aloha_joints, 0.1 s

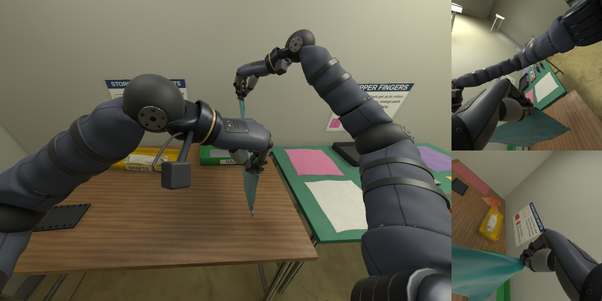R joints 101 54 -63 77 98 -70 -25, 644 -299 1242, 40 7 -91, 63 71 33, 0, tips 14 41 125, 21 49 125, 4 50 126, -12 47 122, -28 49 109. L joints 91 6 -59 108 90 -63 -5, 338 -185 1174, 16 -36 -92, 28 91 -31, 0, tips 16 -39 126, 21 -52 126, 4 -51 127, -13 -48 122, -28 -49 110. Torso joints 655. Base. Head -22 34. Camera 133 -33 1385, 77 -31 -56, -37 -93 0
[1.582, 0.103, -1.027, 1.882, 1.563, -1.107, -0.086, 0.00, 0.016, -0.039, 0.126, 0.021, -0.052, 0.126, 0.004, -0.051, 0.127, -0.013, -0.048, 0.122, -0.028, -0.049, 0.110, 1.766, 0.935, -1.095, 1.336, 1.706, -1.217, -0.444, 0.00, 0.014, 0.041, 0.125, 0.021, 0.049, 0.125, 0.004, 0.050, 0.126, -0.012, 0.047, 0.122, -0.028, 0.049, 0.109, 0.655, 0.000, 0.000, 0.000, -0.384, 0.594]

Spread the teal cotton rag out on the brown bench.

[1.560, 0.100, -1.000, 1.862, 1.628, -1.113, -0.102, 0.00, 0.017, -0.059, 0.119, 0.021, -0.041, 0.122, 0.004, -0.045, 0.123, -0.012, -0.048, 0.122, -0.028, -0.050, 0.110, 1.724, 0.944, -1.094, 1.338, 1.753, -1.217, -0.535, 0.00, 0.017, 0.059, 0.119, 0.020, 0.040, 0.122, 0.005, 0.044, 0.123, -0.012, 0.047, 0.122, -0.028, 0.049, 0.109, 0.656, 0.000, 0.000, 0.000, -0.383, 0.594]
